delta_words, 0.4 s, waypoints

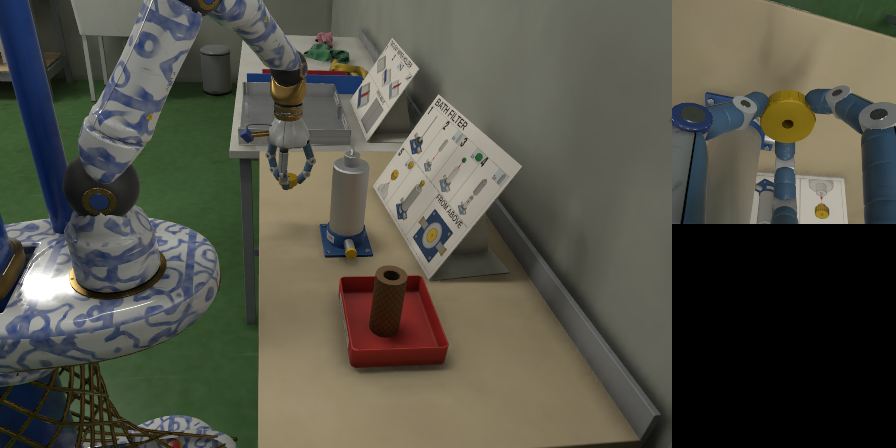R -74 551 1046, 1 100 1, 16 -1 99, 34, tips 0 -22 146, 23 14 146, -22 14 146. Base. Camera 691, 3 54 84, 100 -6 0

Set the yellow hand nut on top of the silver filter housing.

R right 29 up 58 near 4 ccw 48 close 15t500530483i464479474m537477472 B500500500
